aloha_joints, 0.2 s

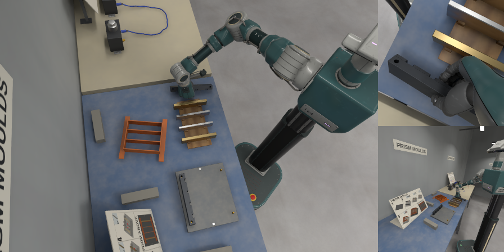R joints -50 55 25 90 69 -77 -62, 100 -534 33, -62 -32 -72, 42 65 -64, 17, tips 17 32 124, 19 66 126, 4 64 126, -13 59 121, -27 60 109. Torso joints 886. Base. Camera 783 -98 1294, -37 -22 -91, -65 76 8
[-0.879, 0.958, 0.433, 1.562, 1.203, -1.337, -1.084, 0.18, 0.017, 0.032, 0.124, 0.019, 0.066, 0.126, 0.004, 0.064, 0.126, -0.013, 0.059, 0.121, -0.027, 0.060, 0.109, 0.886, 0.000, 0.000, 0.000]

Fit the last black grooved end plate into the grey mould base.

[-0.906, 0.960, 0.468, 1.596, 1.203, -1.353, -1.068, 0.03, 0.018, 0.062, 0.111, 0.020, 0.044, 0.118, 0.005, 0.051, 0.120, -0.012, 0.057, 0.121, -0.027, 0.059, 0.109, 0.886, 0.000, 0.000, 0.000]
